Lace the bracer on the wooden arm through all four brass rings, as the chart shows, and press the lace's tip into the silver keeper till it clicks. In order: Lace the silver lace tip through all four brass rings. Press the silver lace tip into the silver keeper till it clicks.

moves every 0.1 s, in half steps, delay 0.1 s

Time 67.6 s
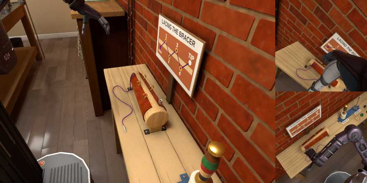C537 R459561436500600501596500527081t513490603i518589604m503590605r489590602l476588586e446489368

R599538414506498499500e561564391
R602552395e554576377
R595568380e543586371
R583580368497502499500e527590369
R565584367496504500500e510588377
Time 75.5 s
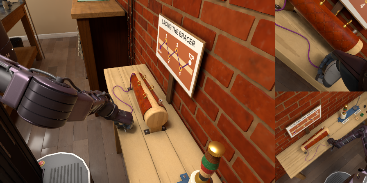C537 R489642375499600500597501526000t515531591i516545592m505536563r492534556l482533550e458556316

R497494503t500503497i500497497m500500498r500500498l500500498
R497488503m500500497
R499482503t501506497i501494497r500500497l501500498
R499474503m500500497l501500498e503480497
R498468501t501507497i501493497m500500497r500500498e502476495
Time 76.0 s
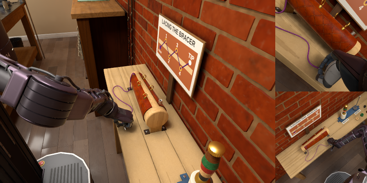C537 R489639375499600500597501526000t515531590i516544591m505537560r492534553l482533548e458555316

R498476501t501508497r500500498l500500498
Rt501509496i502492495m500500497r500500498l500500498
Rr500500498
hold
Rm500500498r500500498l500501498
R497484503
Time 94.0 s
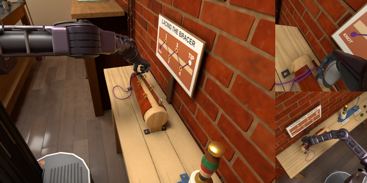C537 R507612434501600498584500554000t515531590i516544592m506538553r492534548l482534544e465543363

R505500506503538501500
R503500507503536501500
R504500505500532500500t501508496r500501499
R502500504500520500500
hold
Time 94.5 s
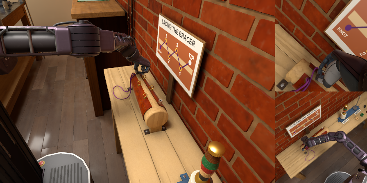C537 R509612436500600500596500527000t515531590i516544592m506538553r492536547l482535543e464545369

hold
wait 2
R500498496
R501498488
R503498481e505488487
R504500479e504490480
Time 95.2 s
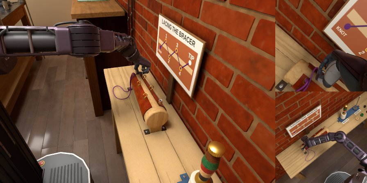C537 R510612435500600500597500526000t515531590i516544592m506538553r492536547l482535543e464545369

R504500479504500500500
R504500480510502502500
R504500485512502503500
R502502490512500503500
hold
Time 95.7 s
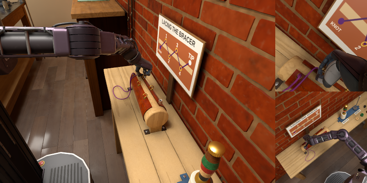C537 R511612430499600505597500525000t515531590i516544592m506538553r492536547l482535543e465544363

R497500499
hold
hold
R498498501t500506497i501493495
Rt500502499i500498499
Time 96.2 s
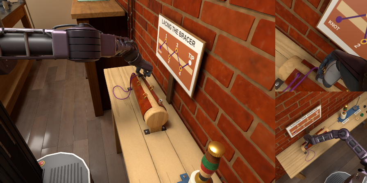C537 R511613430498600508597500526000t515531590i516544592m506538553r492536547l482535543e466544361

R498496501501500502500t500499500i500501500
R496494502t500497500i500503500
R496490502502500504500t500494500i499506500
R496488502501500508500t500490501i499512500m500499504r500499504l500499503
R500486496501500513500t500494500m500500505r500499503
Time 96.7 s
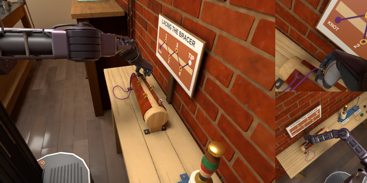C537 R511612430496600509597502526003t515527590i515548592m506538553r492536547l482535543e466544361

R502488490501502517500r500498506l500498505
R503494483501502517500m499500505r500500503l500500503
R504500480502500519500t499500500m499499504r500500503l500500503
R505508482502500519500m500499504r500500502
R503512488502500519500m500500502r500499503l501499502
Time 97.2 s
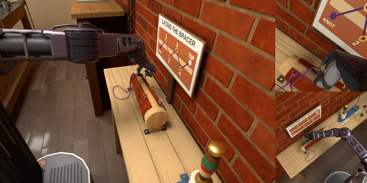C537 R512610426482598510596515525012t514522590i515557592m505537561r492535553l481534548e466544359

R500514496501502517500
R500514500502500514500
R498510501502500510500
hold
hold
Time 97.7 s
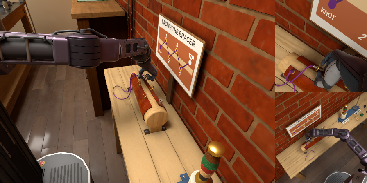C537 R512613425471595512593526525012t514522591i515557592m505537562r492534555l482533550e465548360

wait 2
Rt500505500i500495500
hold
Ri500495500
Rt501502500i501494500
Ri501494500
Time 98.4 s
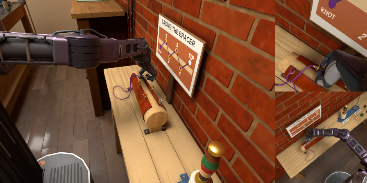C537 R512613425471595512593526525006t514526591i515553592m505537562r492534555l482533550e465548360

Rt500496500i501494500
Ri501494500
Rt500498500i500496499
Rt500503499i500498498r500500499
Rt500504500i500498499r499500500
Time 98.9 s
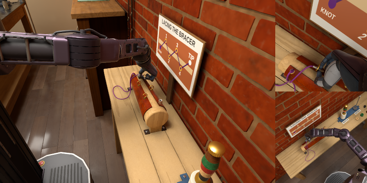C537 R512613425471595512593526525004t514524591i516544592m505537562r492534555l482533550e465548360

Rt500505500
Rt500505500
Rt500505500
Rt500503498i500497498
Rt501505497i501494496m500500498r500500498l500501498
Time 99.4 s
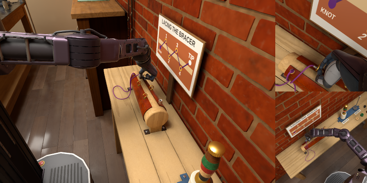C537 R512613425471595512593526525000t514529591i516544592m505537562r491534555l482533550e465548360

Rt501507495i502491494m500500497l501500498
R498498496499506498500r501500497
R498496490497514493500t501507497m500500497l501500498e502480490
R498496481496524486500i502491495r500500498
R496498476494530481500m500500497r500500498l500500498
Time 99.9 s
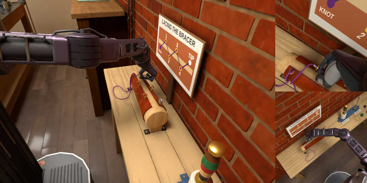C537 R512613424472595512595525521000t515530590i516543591m505537559r492534553l483533548e466547359

R491498475493536479500r500500498l500500498
R487498482492538477500
R483498488494538476500i502492494m500500498r500500498l500500498
R480500494492538477500
R482500495494530481500
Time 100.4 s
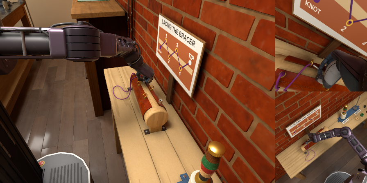C537 R511613419493599513599508493000t515530590i516542592m505537556r492533550l482533545e466542357

Rm500500498r500501498l500501499
R496498500498506496500
hold
hold
Rt500506497i501494495m500501499r500501500l500501500
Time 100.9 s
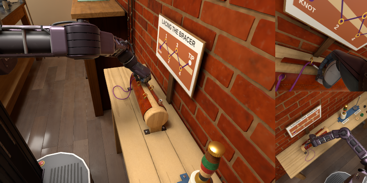C537 R509613418503599510598500479000t515530590i516542592m505537553r492534548l482534543e466542360

R497500503t500502499i500498498m500501500l500501500
Rt500499500i500501500m500500501r500499500l500499500
Rt500497500i498503501m500499501r500499500l500499500
R500498509495500502500t500494500i499505501
R501498517488500503500t499491501i498513500m500499504r500500503l500499503
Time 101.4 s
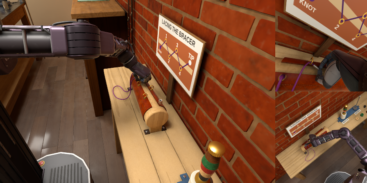C537 R509613418502599510598500479000t515528590i516543592m505537554r492534548l482534543e466542360

R502502523484500503500t500496500m500500505r500499503
R502504523486500502500t500501500i498509499m500500505r499500506l500501504
R500502515t500503500i499502500m500500505l501500504
Ri500499500
Rr500500502
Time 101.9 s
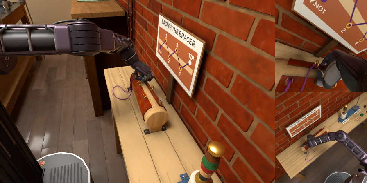C537 R510614422500600500598500479009t515524590i514556591m505536560r492533553l482534547e464543368

R497498499500500500500l500500501
R498498501l500500501
hold
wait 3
Rt500504500i501495500
hold
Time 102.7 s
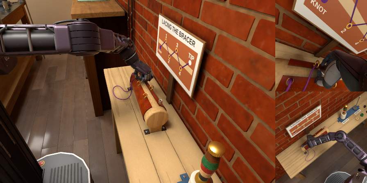C537 R510614422500600500598500479008t514525591i515555592m505536562r492533555l482533550e464543368

Ri501495500
Rt500497500i500495500
Ri500495500
Ri500495500
Ri501495500
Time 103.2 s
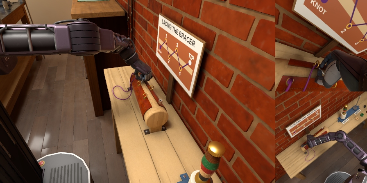C537 R510614422500600500598500479003t514526591i515548592m505536562r492533555l482533550e464543368

Rt500502499i500499499
Rt501506498i501497498m500500499r500500499l500500499
Rt501509497i501495497m500500497r500500497l500500498
Rt501509496i501493496l501500498
Ri501493497m500500497l501500498
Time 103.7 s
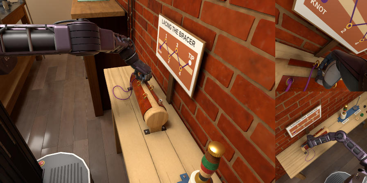C537 R510614422500600500598500479000t515528589i516543590m506536561r492533554l482533549e464543368

Rt500507497m500500497r500500498l501501498
R496494502r500500498
R496486500500498500500i501493496m500500497r500500498l500500498
R490468493500492500500t501507497r500500498l500500498
R483450488500484500500
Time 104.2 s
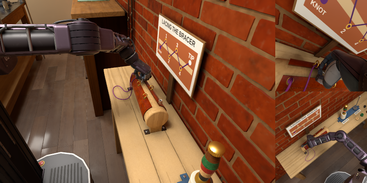C537 R510613422500600500598500479000t515529589i517542591m506536556r492534551l483534546e464543368

R477436482500474500500t501509497i500492495m500501498r500501498l500500498e510440454
R475436483500468500500
R475454489498464501500
R477482497498462501500
R482520508500462500500t501509496i501491494m500501499r500501499l500501499
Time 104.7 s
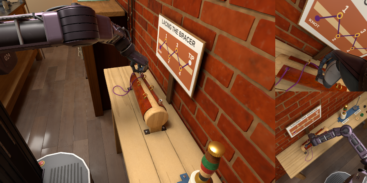C537 R505600419500600500600500500000t514530590i517542592m506537554r492534548l482533544e466531357

R487548515500464500500
R491562513500474500500
R494556507500484500500e501532508
R496536502r499501499l500501500
R496514502
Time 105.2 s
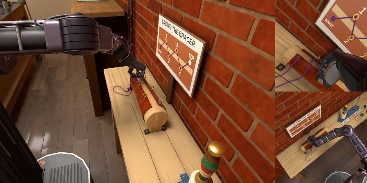C537 R503610421500600500597500525000t514531590i516542592m506538553r492535548l482534543e466537355

hold
hold
hold
R501498502500514500500
R501498502500524500500
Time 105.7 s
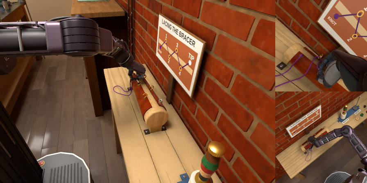C537 R503612421500600500597500526000t514530590i516542592m506538553r491536547l481535543e466538355

R501498497500522500500
R502498490
R503498483
R504500479
R502500479503500501500
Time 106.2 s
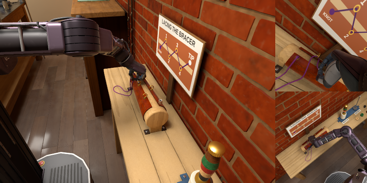C537 R504612419500600500599500514000t514530590i516542592m506538553r491536547l481535543e466538356

R502500484507500501500
R501500487509500500500
R499502492509500500500
R498502496
hold
